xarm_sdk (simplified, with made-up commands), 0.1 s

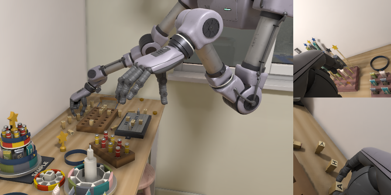R 503 -525 41, 5 2 -100, 100 -8 5, 8, tips 15 30 124, 22 63 125, 5 44 74, -11 41 66, -27 37 59. L 439 260 394, 17 0 -99, -99 0 -17, 96, tips 15 12 123, 26 -105 124, 5 -106 125, -16 -106 122, -40 -102 103. Base. Camera 663 859 620, -34 -88 -33, -94 35 5
right.set_servo_cartesian([503.3, -524.9, 41.0, 177.4, -1.2, 85.3])
right.set_gripper_position(67)
right.move_thumb(15.3, 30.5, 123.9)
right.move_index(21.8, 62.6, 125.3)
right.move_middle(5.0, 43.5, 73.9)
right.move_ring(-11.4, 40.5, 65.7)
right.move_little(-27.0, 37.3, 59.2)
left.set_servo_cartesian([439.4, 260.0, 394.0, -170.2, 0.0, -89.9])
left.set_gripper_position(850)
left.move_thumb(15.0, 12.0, 123.1)
left.move_index(25.9, -105.4, 124.4)
left.move_middle(5.0, -106.2, 125.3)
left.move_ring(-16.1, -106.3, 121.7)
left.move_little(-39.7, -102.0, 103.2)
base.move(0.0, 0.0, 0.0)

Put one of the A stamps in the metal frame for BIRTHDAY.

right.set_servo_cartesian([503.5, -524.7, 41.1, 177.4, -1.2, 85.3])
right.set_gripper_position(32)
right.move_thumb(15.3, 33.0, 123.9)
right.move_index(21.8, 58.6, 125.4)
right.move_middle(5.0, 43.5, 74.0)
right.move_ring(-11.5, 40.5, 65.8)
right.move_little(-27.2, 37.2, 59.3)
base.move(-0.1, -0.1, 0.0)
